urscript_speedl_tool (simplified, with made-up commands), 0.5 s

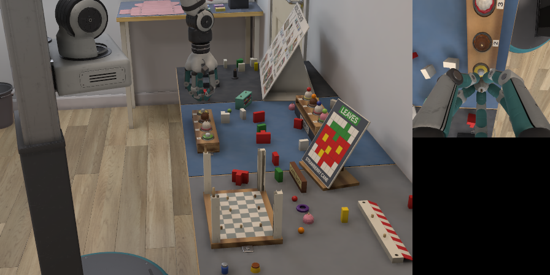R -30 655 1749, 0 100 0, -69 0 73, 21, tips 0 -18 146, 17 -6 147, 11 16 147, -11 15 147, -18 -6 146. Base. Camera 756, -1 42 91, 100 3 0

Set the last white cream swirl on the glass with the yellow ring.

speedl(in_tool([-0.003, -0.001, 0.072, 0.00, 0.00, 0.00]), a=5)
rq_move(248)
set_thumb([0.000, 0.028, -0.017])
set_index([-0.039, 0.012, -0.029])
set_middle([-0.021, -0.034, -0.027])
set_ring([0.023, -0.033, -0.029])
set_little([0.038, 0.011, -0.026])
set_base([0.000, 0.000, 0.000])
